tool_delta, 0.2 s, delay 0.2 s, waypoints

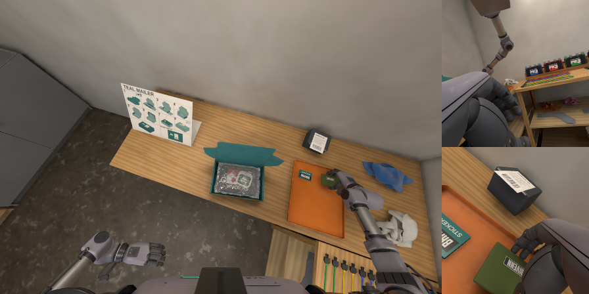R 621 851 125, -3 100 1, 24 0 97, 65, tips 15 7 124, 24 87 125, 5 88 125, -14 86 122, -35 82 110. L -273 776 -234, 56 76 -35, -83 53 -17, 30, tips 15 -24 124, 23 -70 125, 5 -69 125, -13 -69 122, -33 -71 109. Base. Head 0 69. Camera 1685, 0 93 36, 100 0 0

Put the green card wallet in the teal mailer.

R501500472500500499485t500508500i500494500m500497500r500499500l499501500 L500500501t500500500i500500500m500500500r500499500l500500500 B500500500 E499500
